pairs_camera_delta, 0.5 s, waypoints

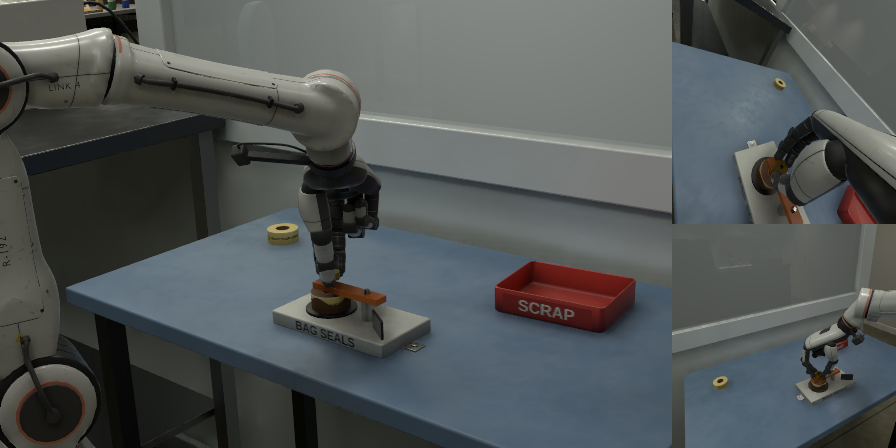R -10 64 1392, 7 95 30, 6 -30 95, 18, tips 22 47 175, 33 87 177, 9 86 176, -14 61 79, -31 60 73. Base. Camera 569, -5 -95 -30

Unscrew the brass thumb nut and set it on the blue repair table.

position x=+1 y=+0 z=+1 rotation rx=-2.9 ry=-47.2 rz=-14.1 grip=-15 thumb thumb_x=+2 thumb_y=+32 thumb_z=-12 index index_x=-2 index_y=-13 index_z=-4 middle middle_x=-1 middle_y=-13 middle_z=-6 ring ring_x=+0 ring_y=+0 ring_z=+0 little little_x=+1 little_y=+0 little_z=+0 | base forward=+0 left=+0 turn_left=+0.0
